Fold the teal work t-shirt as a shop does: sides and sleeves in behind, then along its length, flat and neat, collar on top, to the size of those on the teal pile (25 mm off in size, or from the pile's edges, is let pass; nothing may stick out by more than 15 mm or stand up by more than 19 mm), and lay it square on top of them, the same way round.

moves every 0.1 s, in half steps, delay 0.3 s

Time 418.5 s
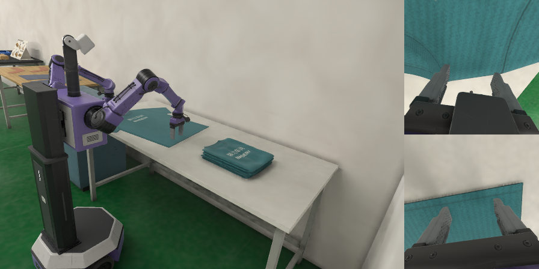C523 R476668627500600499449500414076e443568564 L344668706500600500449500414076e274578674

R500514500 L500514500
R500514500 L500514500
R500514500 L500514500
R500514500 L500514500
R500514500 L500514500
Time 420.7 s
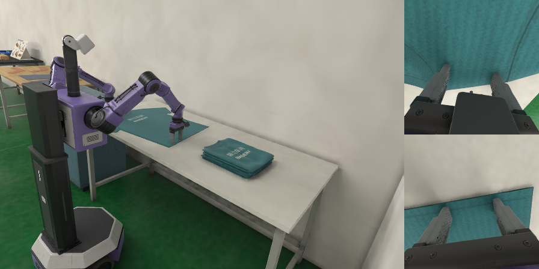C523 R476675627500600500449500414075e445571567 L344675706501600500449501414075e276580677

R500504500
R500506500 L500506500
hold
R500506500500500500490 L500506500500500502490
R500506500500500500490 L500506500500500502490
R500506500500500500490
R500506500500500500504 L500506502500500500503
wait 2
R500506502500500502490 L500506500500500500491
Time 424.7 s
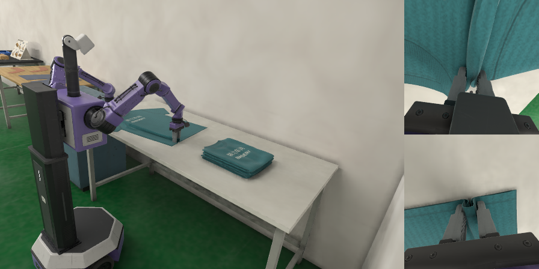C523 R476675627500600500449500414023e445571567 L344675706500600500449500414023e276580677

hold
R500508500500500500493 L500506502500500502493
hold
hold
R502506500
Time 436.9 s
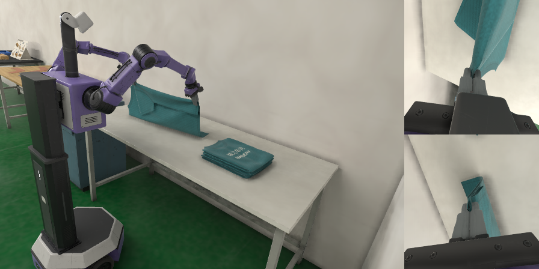C523 R504614637527590533443543430004e442539554 L384614735527591532443542429005e296550677

hold
hold
hold
hold
hold
R497504495 L497504497
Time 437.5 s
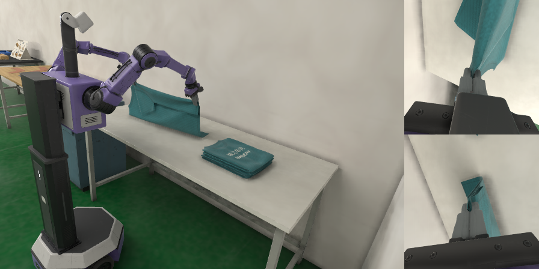C523 R504614637527590533443543430004e442539554 L384614735527591532443542429005e296550677

R492510492 L492510492
R489516487 L489516487
R485518484 L485518484
R484520482 L484520482
R482522481 L483522479
R483524479 L483524479
R483526479 L481526479
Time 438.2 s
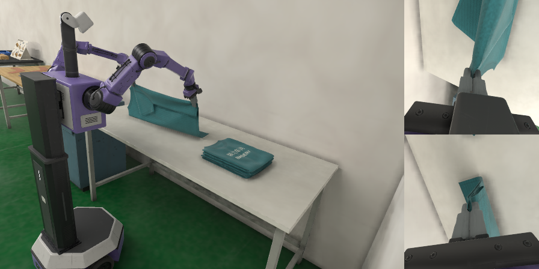C523 R502617635527590533443543430004e441538552 L382617732527591532443542429005e294549677

R481528477 L481528479
R479530476 L479530476
R478532474 L478532474
R476534473 L476534473
R476536473 L476536473
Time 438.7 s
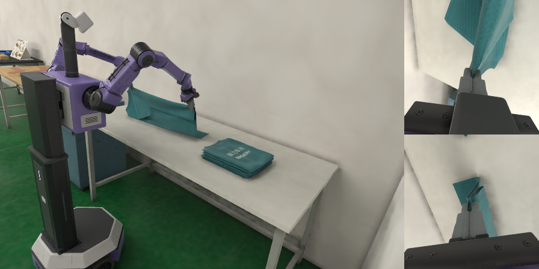C523 R498622630527590533443543430004e439537550 L378622728527591533443542429005e290549676

R476538473 L476536473
R476538473 L476540471
R474540471 L476540471
R474542471 L474542471
R473544468 L472542470e482504499
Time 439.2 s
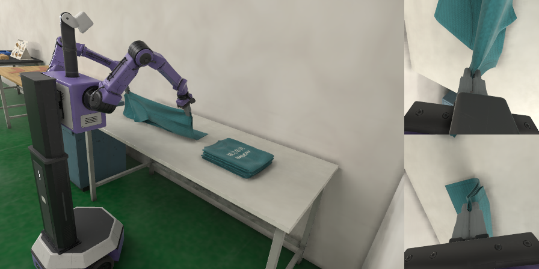C523 R493630625527590533443543430004e438535548 L373630723527591533443542429005e286549675

R473544468 L473542468e484506500
R473544468 L473544468
R473544468 L473544468
R473544468 L473546468
R473544468 L473544466
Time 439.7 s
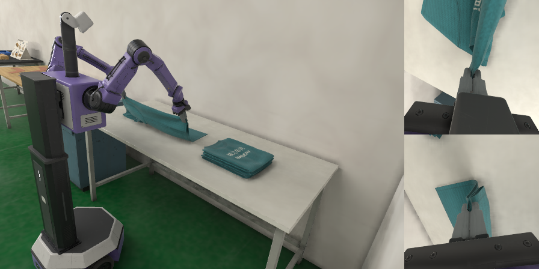C523 R487639619527590533443543430004e436534549 L367639716527591533443542429005e283549675

R471544468 L471546466
R471546468 L471544468
R471546468 L473544468e493508504
R473546468 L473544468e492512506
R474544471 L472546470
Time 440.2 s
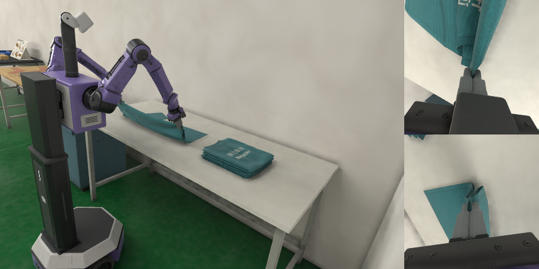C523 R482648613527590533443543430004e434533552 L362648710527591533443542429005e281549674

R474544471 L474544471
R474542471 L474542471
R474540471 L475540469
R474538471 L475540469
R474538471 L474538471
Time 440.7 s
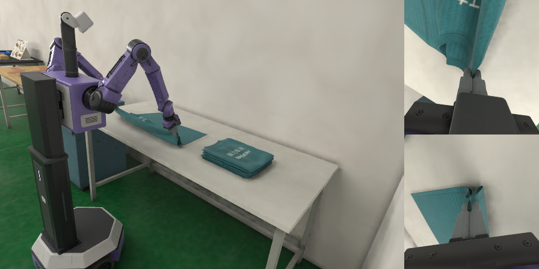C523 R476658606527590533443543430004e433534559 L356657704527591533443542429005e280552676

R476534473 L476534473
R476532471 L476532473
R476530473 L476530473
R476528473 L478528474
R477526476 L478526474
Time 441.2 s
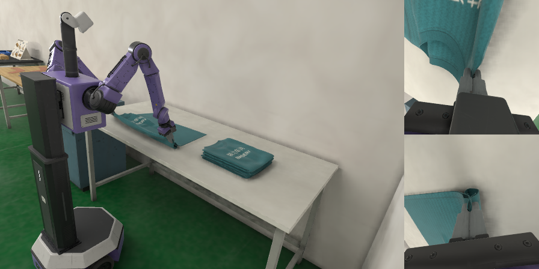C523 R471665601527590533443543430004e433536567 L351665698527591532443542429005e277556678

R478522474 L477524476
R479518476 L480518474
R479514476 L479514476
R481510477 L481510477
R483508479 L483506479
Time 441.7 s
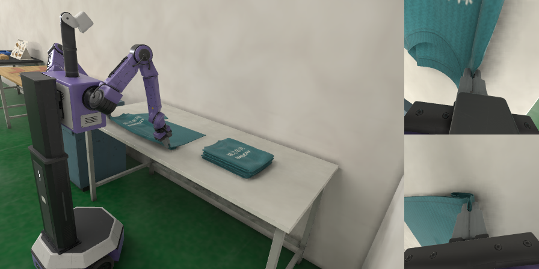C523 R466671595527590533443543430004e433539572 L347671693527591533443542429005e273561679

R484506482 L484504482
R489504487 L489502487
hold
hold
hold
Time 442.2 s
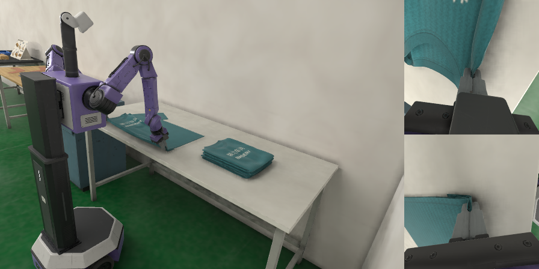C523 R463672591527590533443543430004e433540574 L343672688527591532443542429005e269563679

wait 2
R499500498498500501500 L497500497500500502500
R495500495497500503500 L495500495497500503500e500496498
R492500492494500507500 L492500490495500505500
R490500489492500506500 L489500487492500506500
R489500487490500508500 L485500484490500508500
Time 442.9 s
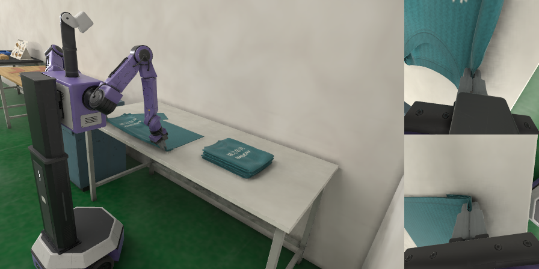C523 R462673591527591532443542429004e433540574 L342672688526591532443541429005e269563678

R487500484490500508500 L485500484490498508500
R487500484489500510500 L484500483490498508500
R487502484489500510500 L486500482489498510500
R489500487489498510500 L486500482489500510500
R489500487490498508500 L487500484490500508500
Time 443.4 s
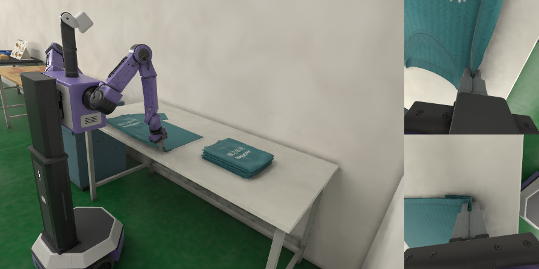C523 R460673588521594527441534427004e433538571 L340672685521594526442534426005e271559677

R490500489490500506500 L489500487490500506500
R490502489492500506500 L488500489492500506500
L492500492
hold
hold
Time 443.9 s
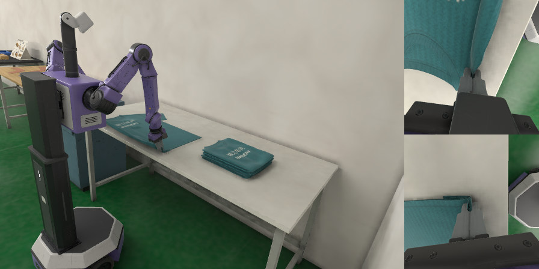C523 R458673586516597520440526425004e434537567 L337672682516597520440525424005e275555676

hold
hold
R500498500500500500514 L500500500500500500514
R500496500500500500519 L500498500500500500518
L500494500
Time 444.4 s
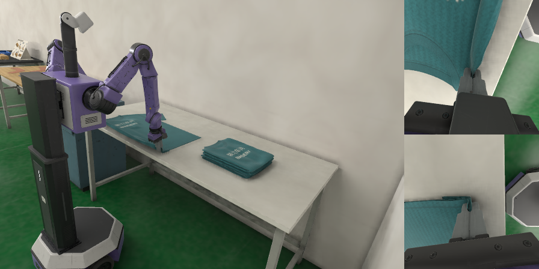C523 R457673585515597519439524424005e434537566 L337672681515597519440524424005e275554676

R500494500500500500515 L500492500500500500515
R500494500 L500492500
R498492500498500500513 L500492500498500501514
R499490498498500501500 L500492500
R498486500497500503512 L500488500497500503511
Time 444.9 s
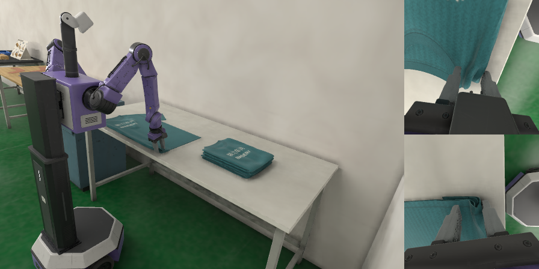C523 R457672585515597519439524424039e434537565 L337671681515597519440524424038e275553675

R500480498495500505500 L499482498495500505500
R500474498492500506507 L499472498492500506507
R500464498490500508500 L499464498490500508500
R498458500487500509503 L500458500488500507504
R500454500487500509500 L500454500487500509500
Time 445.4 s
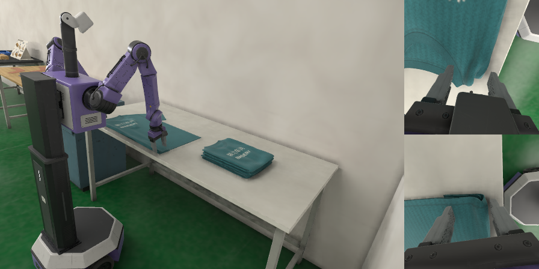C523 R457669585513598516439521424071e433534559 L336668681512598516439520423070e277549673

R501452502489500510500 L501450502488500507500
R505448505490500508500 L505448505490500508500
R506450508492500508500 L507450506490500508500
R505462505493500504500 L505464503
R503480503497500503503 L503480503
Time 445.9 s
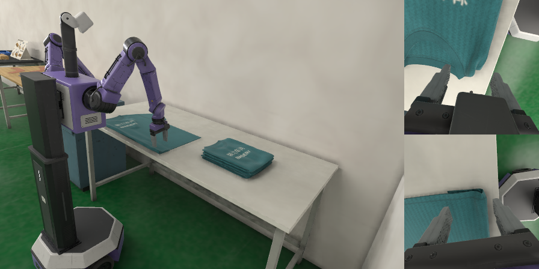C523 R457659585507599509438511422074e432531545 L337659681507599508439511422074e275544667

hold
hold
hold
hold
hold
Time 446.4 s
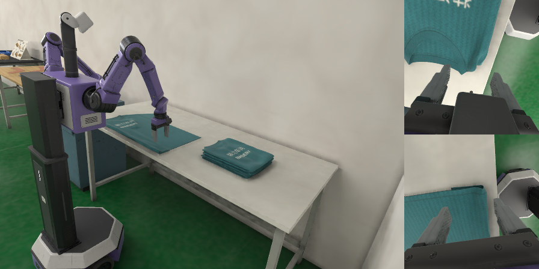C523 R458654586504600506438507422077e431531541 L337654682504600505438507422074e273544666

hold
R509498513498500500500 L510498511
R518498525498500501500 L519498521498500501500e512512519
R529496538495500503500 L530496535497500503500e522516528
R536496546 L536496544495500503500e529518532
R542496554495500503500 L543496552495500503500e537516532
R547496559495500503500 L547496557495500503500e545518534
R552496565495498503500 L552496563495498503500e551520534
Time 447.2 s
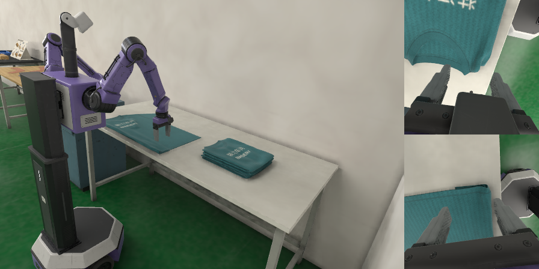C523 R461654590503600504438505422077e434533544 L340654685503600504438505421074e276546669

R555498569497498503500 L556498566495498503500e555522535
R558498574497500503500 L559500570e560524534
R561500577 L560500573498500501500e560526532
R560502579 L561502575e563528530
R560506579 L561506575e563532528
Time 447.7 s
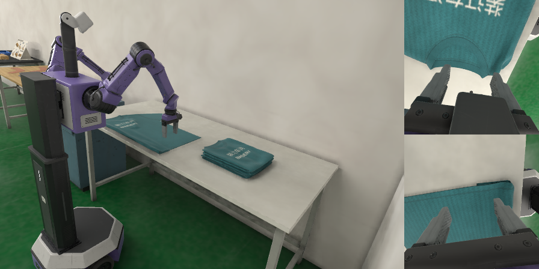C523 R471653603501600501438501421077e442539553 L351653698501600500439500421074e287550676

R559512577 L560512573e563536528
R558518574 L559518570e562540526
R554524571 L555522568e560544523
R551526567 L552526563
R547526559 L545528557
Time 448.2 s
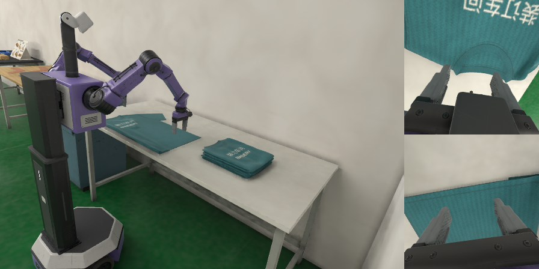C523 R484654619500600500438500422077e448549564 L363654713500600499439499421074e300557682

R542526554 L541526552
R536524546 L534524544
R529520538 L528520538
R518512525 L518514525
R509506513
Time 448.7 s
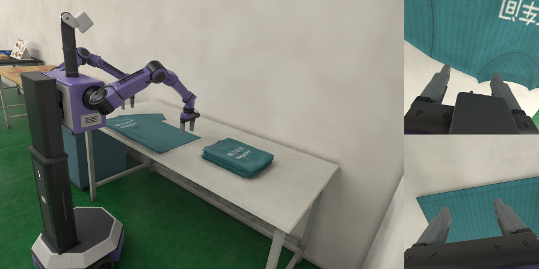C523 R494660632500600500438500422077e452562575 L374660725500600499439499421074e312566686

hold
hold
hold
L500500500
R501508504 L502506500500500500495
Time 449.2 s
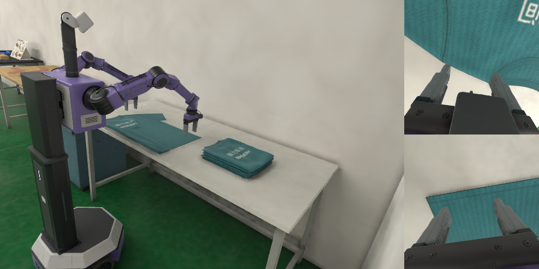C523 R497662636500600500438500422077e453566577 L377662729500600499439499421074e315569686

R503518511 L504518501
R505532514 L506532501500500500495
R503542511 L503542503
R503546505 L501544502
R502540500 L500540500
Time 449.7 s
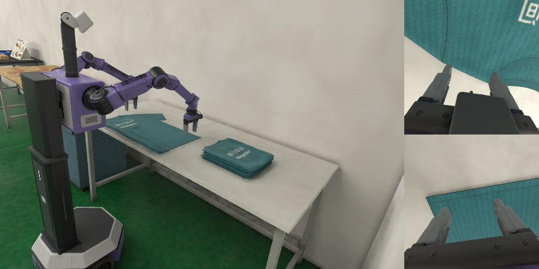C523 R497663637500600500438500422077e453568579 L377663729500600499439500421064e316571687

R500528498 L500530500
R500516500
hold
R500502500
hold
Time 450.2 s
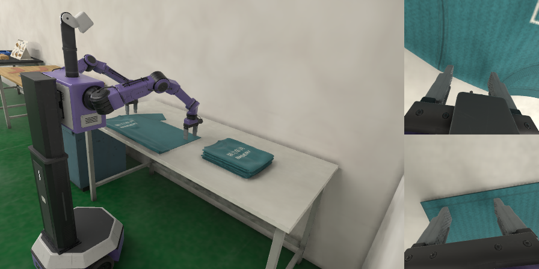C523 R498671638500600500438500422077e454573581 L377671730500600499439499421064e318575687

hold
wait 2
R500504500 L500504500
R500508500 L500508500
R500510500 L500510500
R500510500 L500510500
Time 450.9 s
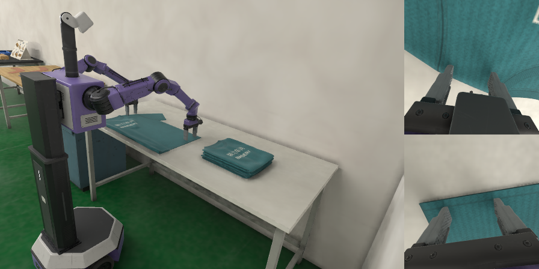C523 R498672638500600500438500422077e454573581 L377672730500600499439500421064e318575687

R498508500 L500508500
R498508500 L500508500
R498508500 L500508498
R500510500 L499508498
R500510500 L498508500
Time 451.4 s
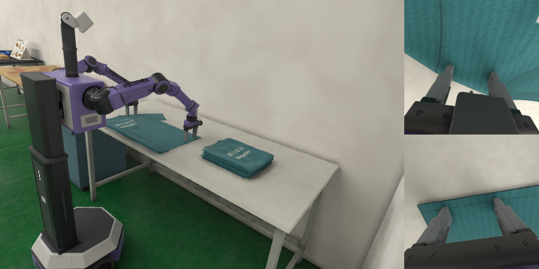C523 R498674638500600500438500422077e454575581 L377674730500600499439500421064e319576688

R500508500500500500497 L500508500
R500506500500500500508 L500506500
R500500500500500500514 L500500500
hold
R500500500500500500490
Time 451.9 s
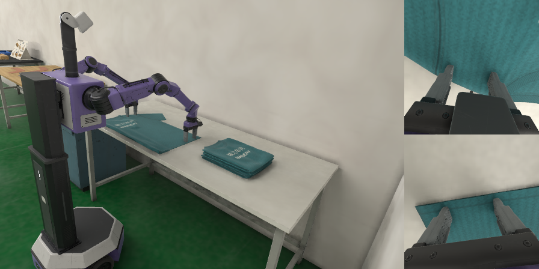C523 R498675638500600500438500422074e454576582 L377675730500600500439500421064e319577688

R500500500500500500490
R500500500500500500494 L500500500
hold
hold
R500502500 L500502500
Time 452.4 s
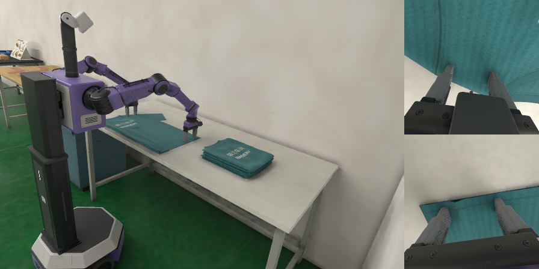C523 R498675638500600500438500422074e454575582 L377675730500600499439500421064e319577688

R500504500 L500504500
R500506500 L500506500
R500506500500500500490 L500506500500500500490
R500506500500500500490 L500506500500500500490
R500506500500500500490 L500506500500500500503
R502506500500500500504
L500508500
hold
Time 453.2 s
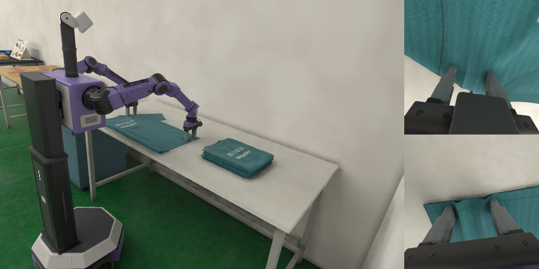C523 R498675638500600500438500422064e454576582 L377675730500600500439500421055e319577688

R500506500500500500490 L500508500500500500490
R500506500500500500490 L500506500500500502490
R502506500500500500490 L500508500500500502494
R502508500 L500508502500500500504
R502508500500500500492 L500508502500500500494
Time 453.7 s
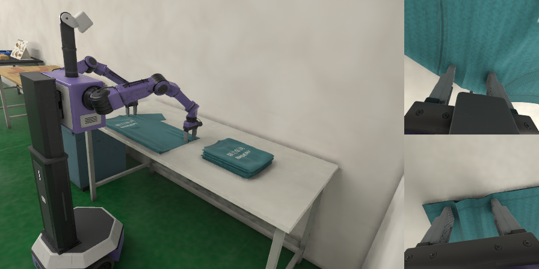C523 R498675638500600500438500422058e454576582 L377675729501600500439500421048e319577688

R502506500 L500508502500500500490
R502506500500500500503
L502508500500500500503
R502508500500500500490 L500508500500500500495
R502508500500500500490
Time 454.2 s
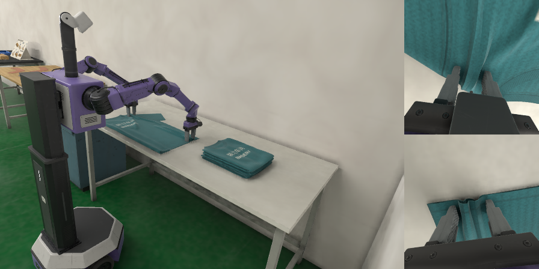C523 R498675638500600500438500422050e454576582 L377675729500600500439500421042e319577688

R502508500500500500504 L500508502
hold
R500506500500500500490 L500508502500500502493
R500508500500500500490
hold
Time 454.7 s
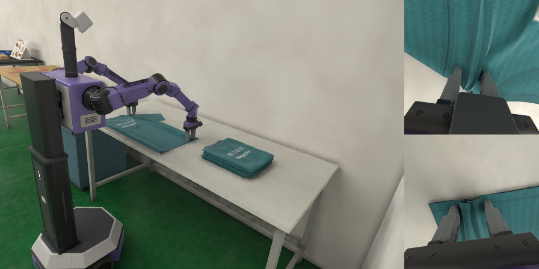C523 R498675638500600501438501422045e454576582 L377675729501600500439500421037e319577688

hold
R501506502500500500492 L500508502500500500493
hold
R501508502500500500492 L500508500500500500493
hold
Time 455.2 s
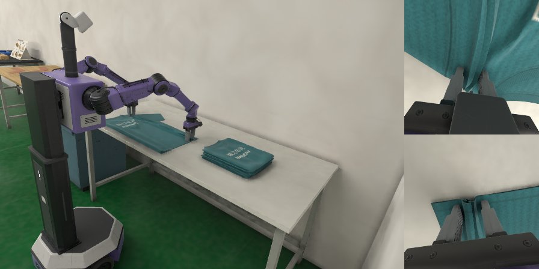C523 R498675637500600501438501421028e454575582 L377675729500600500439500421024e319577688

R502508500500500502492 L500508500500500500494
hold
R502508500500500500493 L501508502500500502495
R500508500500500500493
hold
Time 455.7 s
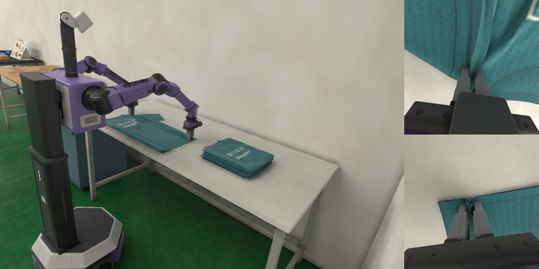C523 R498675638500600501438501421013e454576582 L377675729501600500439500421012e319576688

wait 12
L500506502
hold
L500508502500500500490
hold
hold
